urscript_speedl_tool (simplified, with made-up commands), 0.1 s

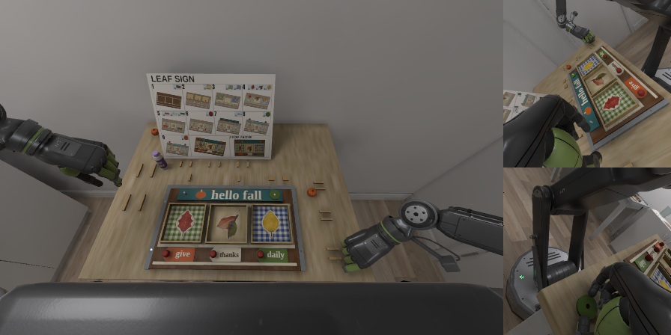R 293 607 86, -1 100 -1, -87 -1 -49, 16, tips 17 25 106, 17 68 108, 6 44 69, -10 40 61, -21 39 56. L -353 407 230, 0 100 0, -100 0 1, 18, tips 15 -23 124, 15 -70 125, 6 -43 74, -10 -40 66, -21 -39 60. Base. Head 0 56. Camera 1405, 0 83 56, 100 0 0

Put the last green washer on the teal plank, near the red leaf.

right: speedl(in_tool([-0.001, 0.001, -0.135, 0.00, 0.00, 0.00]), a=5)
right: rq_move(251)
right: set_thumb([0.000, 0.000, 0.000])
right: set_index([0.000, 0.000, 0.000])
right: set_middle([0.000, 0.001, -0.028])
right: set_ring([0.003, 0.009, -0.027])
right: set_little([0.000, 0.000, 0.000])
left: speedl(in_tool([0.000, 0.000, 0.000, 0.00, 0.00, 0.00]), a=5)
left: rq_move(207)
left: set_thumb([0.000, 0.000, 0.000])
left: set_index([0.000, 0.000, 0.000])
left: set_middle([0.000, 0.000, 0.000])
left: set_ring([0.000, 0.000, 0.000])
left: set_little([0.000, 0.000, 0.000])
set_base([0.000, 0.000, 0.00])
set_head([0.00, 0.00])
